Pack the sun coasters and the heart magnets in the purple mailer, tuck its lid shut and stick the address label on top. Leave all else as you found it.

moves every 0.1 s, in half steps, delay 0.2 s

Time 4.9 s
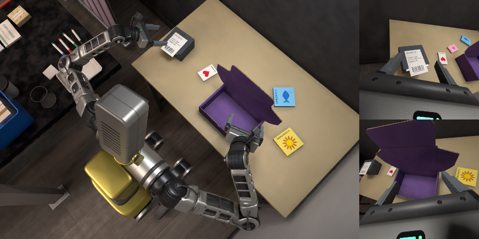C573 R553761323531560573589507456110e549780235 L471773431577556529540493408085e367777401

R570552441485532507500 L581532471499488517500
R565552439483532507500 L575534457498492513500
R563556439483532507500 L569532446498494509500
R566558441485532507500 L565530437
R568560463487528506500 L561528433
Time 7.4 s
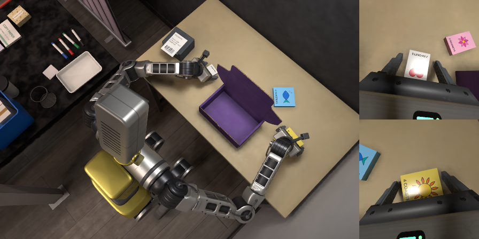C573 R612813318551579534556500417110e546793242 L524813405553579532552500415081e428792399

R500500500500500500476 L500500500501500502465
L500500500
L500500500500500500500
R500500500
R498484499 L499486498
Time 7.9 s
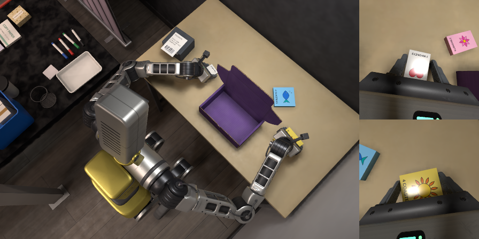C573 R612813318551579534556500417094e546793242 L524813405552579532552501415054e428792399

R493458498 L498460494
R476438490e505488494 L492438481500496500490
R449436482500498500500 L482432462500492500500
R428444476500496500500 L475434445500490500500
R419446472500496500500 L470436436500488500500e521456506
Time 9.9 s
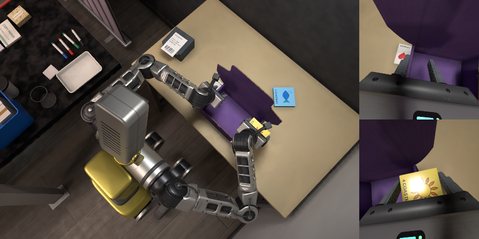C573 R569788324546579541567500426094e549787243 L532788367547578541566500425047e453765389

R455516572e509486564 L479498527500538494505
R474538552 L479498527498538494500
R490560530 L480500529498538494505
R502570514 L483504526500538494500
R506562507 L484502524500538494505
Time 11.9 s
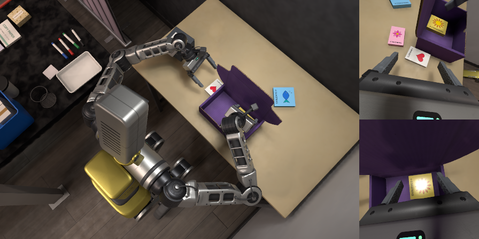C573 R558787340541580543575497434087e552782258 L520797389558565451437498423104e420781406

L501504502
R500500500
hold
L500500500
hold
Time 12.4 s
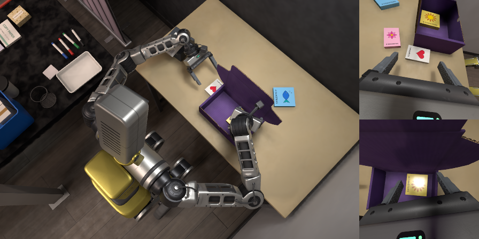C573 R560782338534582545584495446087e553778256 L520799390550564442424500435104e425781404

R503492495498492501492 L508510491
R509480487492480500500 L520528477498500499500
R515470481490470501490 L528540467
R516466476490466501500e505462475 L526540469497500497500
R515466473490466501493e505460474 L520534475
R515466473488466502500e503464482 L514528483
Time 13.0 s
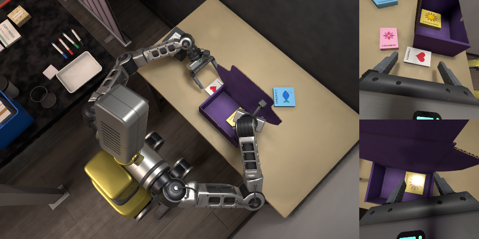C573 R563777335526585546592493461072e554773253 L524805385551563441424500435104e428786402

R516466470488466502492e502466485 L513522488
R515466468489466499500e501464483 L511520488
R511474476492474500500e500470487 L506516492
R507486488496488501500e500486500
hold
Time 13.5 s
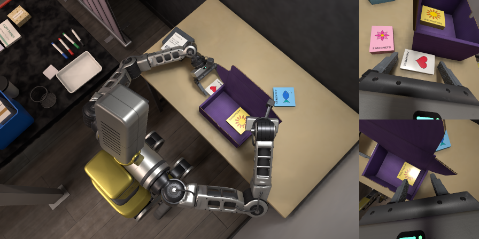C573 R566769328513589543599490490057e554765249 L528811381551562440424500435104e430788400

hold
L500500500500500500472
hold
hold
L500500500
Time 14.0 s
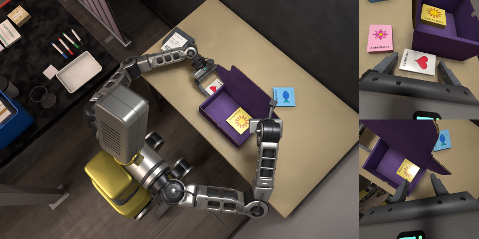C573 R567767326510590542599491496057e554764248 L528813381551562441424500435102e430789400

R504492493498492499493 L492486500
R512478478492478500500e500476494 L476464503e493496506
R517468466490470501492e499460490 L461438501500500500490e465480521
R519464459490466501500e497456489 L453424489500498500500
R520466461488466502494e496460495 L457416475
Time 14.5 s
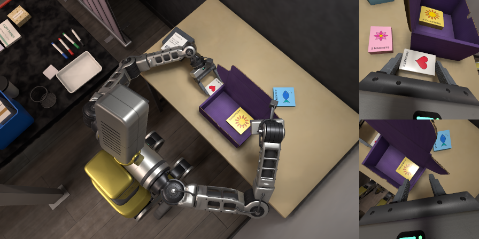C573 R568765324507591540600491503050e554762248 L526809381551562441424500435084e428788400

R521468466489466499500e497460505 L467414460498498501500
R523476479489466499495e498462515 L496434445
R525482493488466502500e494458523 L536468431
R529492514488466502500e495454539 L564492420500500500500
R533504534489468499500e497460559 L572502420
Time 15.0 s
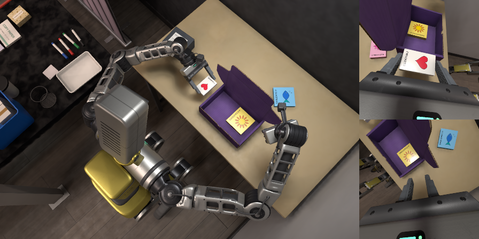C573 R575756315494595530592494539031e553748250 L519787371553562442426500433084e424780405

R533512553489466499500e492462578 L574504421
R534518565489466499500e484464599 L574506421
R529514554491474498500e481472589 L574506421
R514508527 L574504421
L559502438
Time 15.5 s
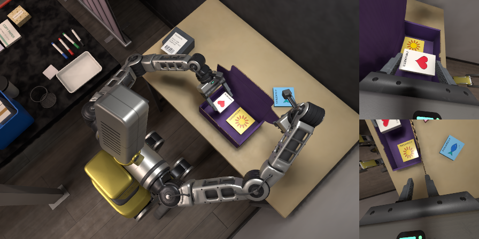C573 R582757325486597517577500564031e551739266 L536788351552562441426500433084e441778397

R500502500 L529502470
hold
hold
hold
L507536494
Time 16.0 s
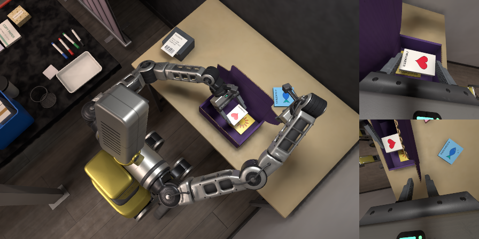C573 R584758328486598515574500567031e550738272 L548789339553562442426500433084e452776389

L511570488
L511576488
L508560493
L503546495
L501534498500498500510
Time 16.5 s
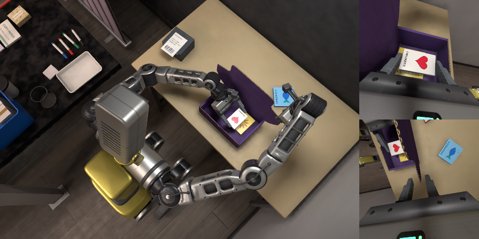C573 R584758328486598515574500567031e550738272 L550800337553562442426500433084e452782387

L500518500500498500508
L501506502500500500500
hold
L499494502
L489466512
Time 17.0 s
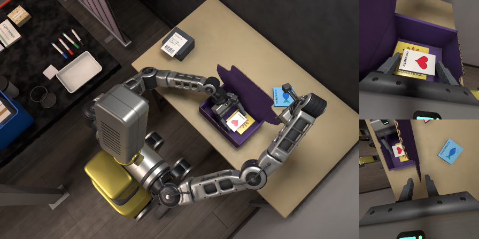C573 R584758328486598515574500567031e550738272 L550808337553562442426500433092e452786385

L476436524500500500495
L467426535502500501500
L461428543506500505488
L453438552509500508500
L445448560510500512487
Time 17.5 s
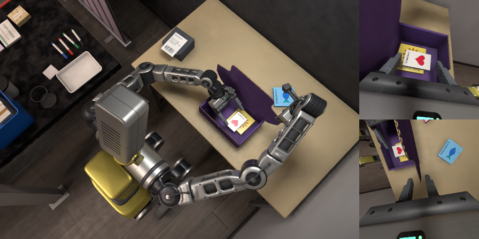C573 R584758328486598515574500567031e550738272 L545795343553563443426500432075e447778392

L440452566512502513500
L439454567514502512486
L438454565514500512500
L440454566514500512488
L445452569513500515500
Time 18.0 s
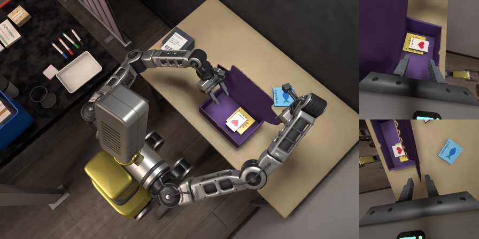C573 R584758328486598515574500567031e550738272 L529780359546574450426500432048e438767401

L455452574513500515494
L484452578512502511500
L513454578511502509500
L536462571509500508500
L546470563506500507500
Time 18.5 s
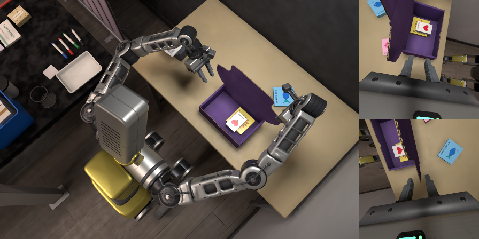C573 R584758328486598515574500567031e550738272 L519769377538583459426500432030e434757403

L539482545505500503500
L520492519
hold
hold
hold
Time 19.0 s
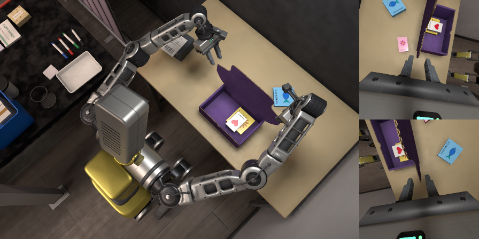C573 R584758328486598515574500567031e550738272 L527761391533586463426500433030e446745394

hold
R497520503 L508520491
R495540506500500500496e508514477 L516536485500500500497
R495546506 L518540484
R495536504500500500493 L512532486500500500493
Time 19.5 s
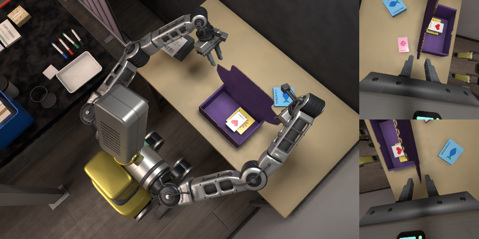C573 R584763329486598515574500567027e551740270 L529765389534587463426500433027e446748394

R495528504 L509524489
R497520503 L508520491
R499512502
hold
L500500500
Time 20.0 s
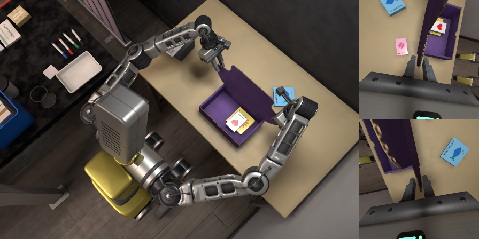C573 R583770330486598515574500567020e552743267 L531772387534587463426500433020e447752394

R500498500500500500480 L500500500500500500480
hold
hold
hold
R500500500500502500500 L499500498500498500500
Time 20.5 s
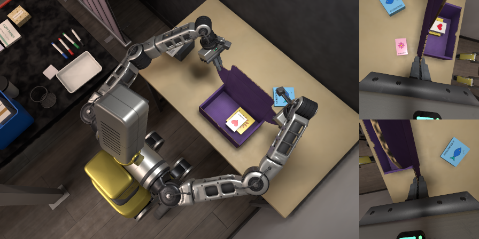C573 R583770330486598515574500567002e552743267 L531772387534587463426500433002e447752394

R497500497502516499500 L496500495500484500500
R492500494502530499500 L493500492500470500500
R490500495500536500500 L490500488500464500500
R491500497500536500500 L490500486500464500500
R491500497500538500500 L492500486500464500500
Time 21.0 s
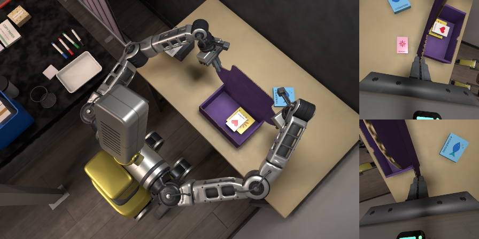C573 R582770329489598517583500556002e552744264 L530771385539587469437500422002e444753397

R491500497500538500500 L493500485498462501500
R491500497501538502500 L495500485498462501500
R489500497501538502500 L495500485498464501500
R489500499500538500500 L497500484500464500500
R489500499500536500500 L497500484501462502500
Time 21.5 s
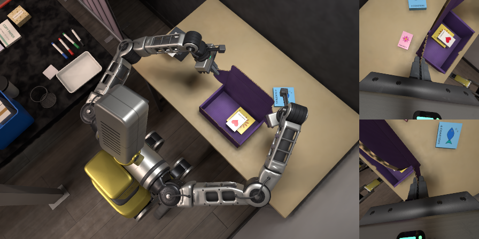C573 R579770328495598520597500524002e553744258 L528771382548586484468500405002e437753401

R489500499500536500500 L499500484499464502500
R489500499500538500500 L499500484499464502500
R490500501500538500500 L499500484501464502500
R490500503500536500500e496488493 L501500483501464502500
R488500502502536499500e497490490 L502502485500462500500
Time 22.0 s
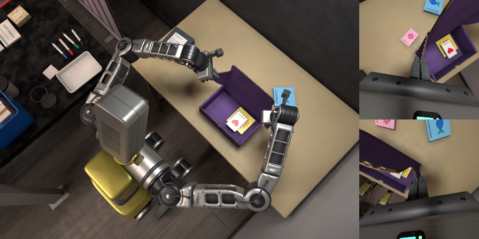C573 R576769328502598520599500489002e553744254 L527771378550586501502500400002e436750401

R488502502503538497500 L501502483501462498500
R485502500505536496500 L501504483503464497500
R485502500507536496500 L501504481503466495500
R485504498508536493500 L498506480504466493500
R482506497510534493500 L498508480505466490500
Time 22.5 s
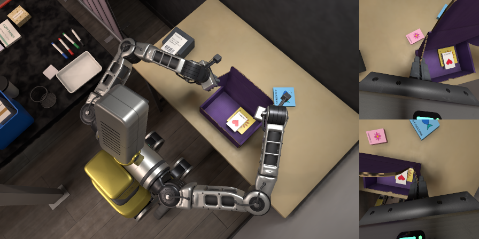C573 R572770328512597521590499456002e552743251 L528772373549585520536501407002e440746398

R482506495514532490500 L496510478509468487500
R479508494517530488500 L496512478510470484500
R481510491519528486500 L494514479509472481500
R481512491521526485500 L494518479510474478500
R480516489522522483500 L490520480514480477500
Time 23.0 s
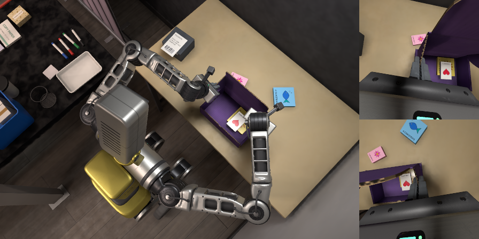C573 R567772327528592527573499431002e552745245 L527774367551575542562501422002e445743393

R479518485523516480500 L488524481516484476500
R480522483525510478500 L487526483519490473500
R482524482524506476500 L485530484522496475500e516502485
R483526484524502474500 L483530486522498475500e516486478
R485526486522502475500 L486530488520498475500e519482473
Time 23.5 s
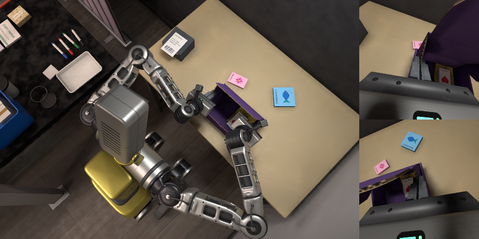C573 R562777323549577542562504422002e549750233 L524780362560553560572496431002e451744389

R491516490512500486500 L491520492512498486500e515490481
hold
hold
R500500500
R500500500498502501520
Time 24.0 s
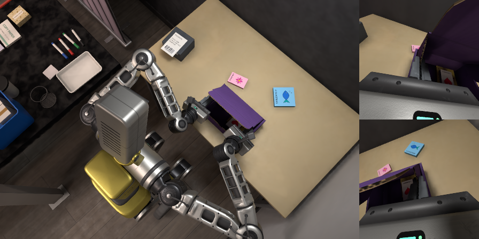C573 R559781321558563552563505422002e546756224 L522784360566536566572495431002e454741385

hold
hold
L498502501498500501500
R499498498499500502500
R493486492494498508500
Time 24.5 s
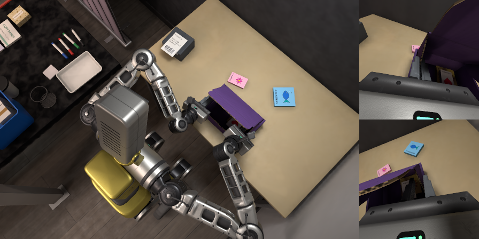C573 R559781321559563551562505422022e546756224 L521784360566535566572495431002e454741384

R487474483488498516500
R481468479485498519500
R482464476485494519490
R493454462489482512500
R508444450496470501486
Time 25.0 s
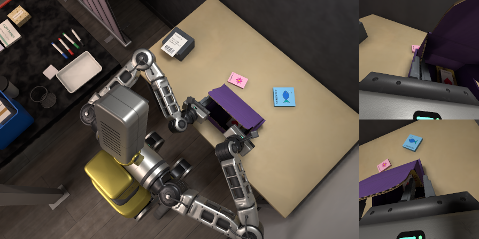C573 R556775317550574546563505422022e546753224 L521784360566535566572495431002e454741385

R518434470501464498500
R522430504501464498494
R517432530499464498500 L501502502
R507440544499464498500e517468537
R485458553501464496500
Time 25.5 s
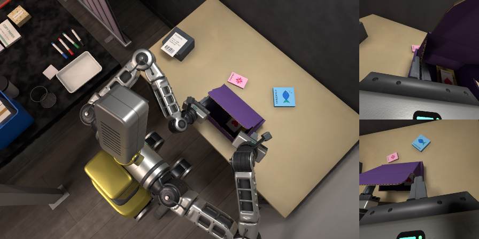C573 R559758312534576556582505443000e542754218 L521784360566535566572495431002e454741385

R465474557501464496500
R451488561501464498500
R442496563501464498500
R437500563501464498500
R435500563501464498500
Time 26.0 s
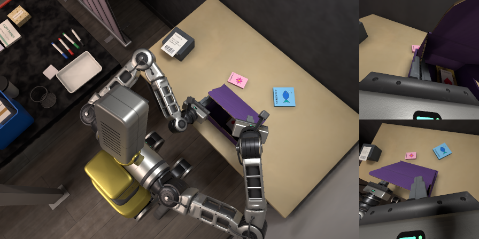C573 R551750326515575565597502475000e547747228 L521784360566536566572495431002e454742385

R432500566501466498500
R428504572500468500500e511476564
R424508573500474500500
R424512567501480498500
R438518537502488499500
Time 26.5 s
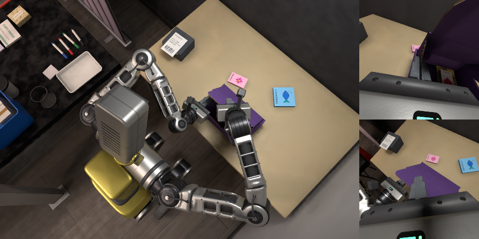C573 R530751347494575566600500508000e551740248 L521784360566536566572495431002e454741385

R459524508
R474528491500498500500
R481530487
R486534488
R489540491
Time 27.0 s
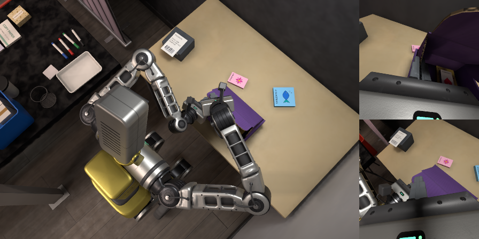C573 R519756350491574566599499514000e551740252 L521784360566535566572495431002e454741385

R494544493
R499544498
R502544499
R505542503
R505528503e501504496
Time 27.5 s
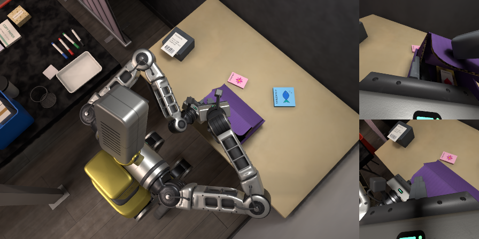C573 R517765349491574567599500514000e552744250 L521784360566535566572495431002e454742385

hold
hold
R497506497 L502504499500498500500e504494493
R494504493 L504506499501496498518e509492487
R491502492 L503506497503498497500e508486485
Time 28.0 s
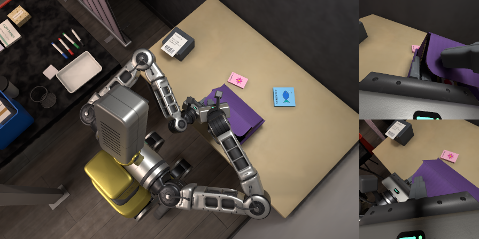C573 R518768349491574567599499514000e552745249 L521784360566535566572495431002e454742385

R494500493 L502506499503500497500e506486486
hold
L497500497
L488494487e502482487
L478488475e505466474
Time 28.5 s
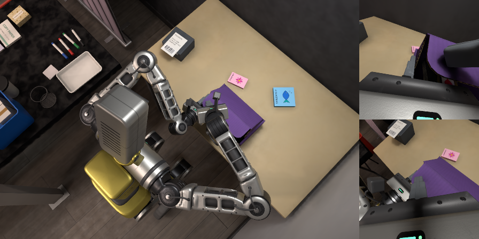C573 R516768347491574566599500514000e552744248 L521786359566531568573494432020e456739381

L472486469e505460467
L470488476501502502494e496458474
L465486508497510509500e459442508
L461488543491520519496e413440551
L468488560490526524500e390460577
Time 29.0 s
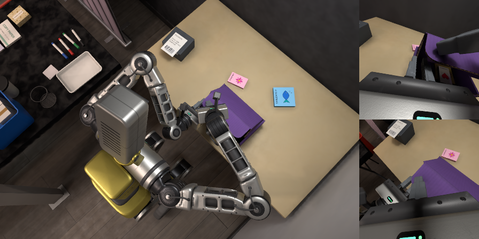C573 R516768347490574566599500514000e552745248 L515783354567532567571495430014e456731376

L482494558492530521500e388486578
L505498551493532517500
L524502545494532514497
L535506542494534514500
L539508540494534514495e448514528
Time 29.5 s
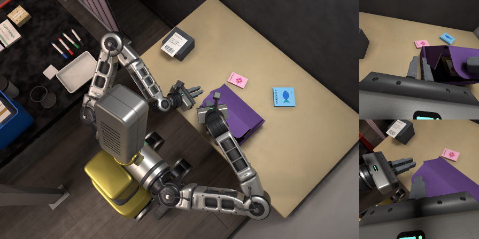C573 R516768347491575566599500514000e552745248 L511781368574549545551501414004e430722393

L538508535495534512500e460510520
L538508528497536509500e474508512
L536510523496536507500e485504507
L536508516497538505500e498496499
L535508512499538504500e508490493
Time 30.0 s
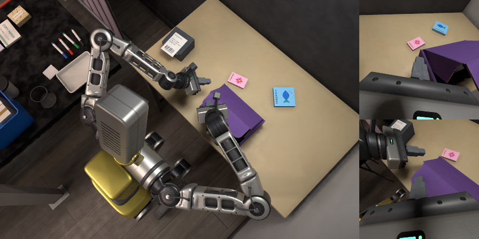C573 R516768347491575566599500514000e552745248 L521783378578560518521501402000e418726400

R500502500 L536508508499536504500e515500495
L533506507501534502500e517524507
L531506505501534502500e514558525
L532506503501534502500e516584533
L532510501501536502500
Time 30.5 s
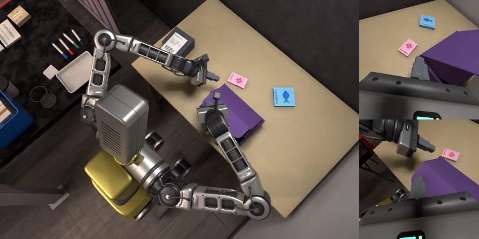C573 R516768347491574566599500514000e552745248 L530785381578563491488501401000e420727400

L532510501501538502500
L531510499500538500500
L531510499500538500500
L533512498502538499500
L536520493502536499500
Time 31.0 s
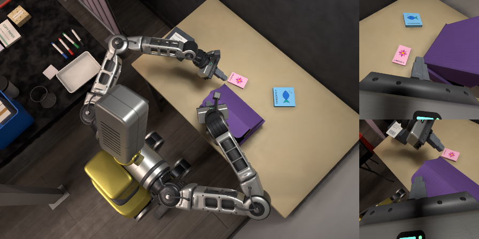C573 R516768347491575566599500514000e552744248 L540787381568564464453500412000e430752404

L540532486500534500500
L542540479500526500500
L539544476502518499500
L521540479502510499500
L502532485
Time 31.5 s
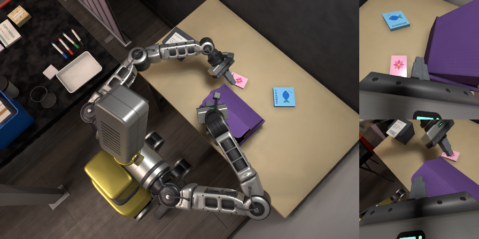C573 R516768347491575566599500514000e552744248 L549795378556564447432499427000e445761396

L491518490
L489510491
R502512501 L492504494
R503524503
R506532505
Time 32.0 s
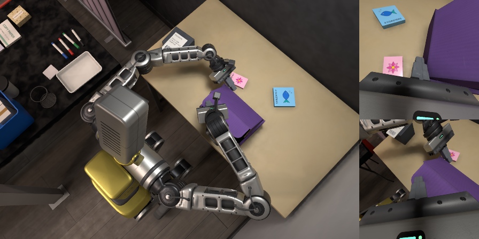C573 R516768347491574566599500514000e552744248 L549801374554564446429500429000e447765395

R508534506
R509534510
R511534509
R509532508
R506534505
